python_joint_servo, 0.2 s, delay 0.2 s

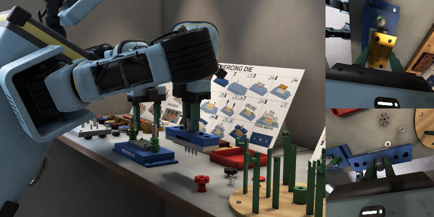R joints 146 54 -100 121 106 -91 61, 436 -237 143, 1 0 -100, 8 -100 0, 24. L joints 127 21 -86 110 -84 94 4, 432 33 101, 0 -1 -100, 100 7 0, 56. Torso joints 324. Base. Camera -185 -1345 384, 43 89 -15, 90 -44 0
right.servo_j([2.548, 0.943, -1.748, 2.110, 1.847, -1.583, 1.069])
right.gripper.move(0.024)
left.servo_j([2.216, 0.360, -1.494, 1.920, -1.473, 1.635, 0.061])
left.gripper.move(0.056)
torso.move(0.324)
base.move(0.000, 0.000, 0.000)

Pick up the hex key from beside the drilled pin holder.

right.servo_j([2.557, 0.942, -1.741, 2.109, 1.857, -1.592, 1.071])
right.gripper.move(0.000)
left.servo_j([2.192, 0.364, -1.516, 1.975, -1.497, 1.610, 0.110])
left.gripper.move(0.046)
torso.move(0.325)
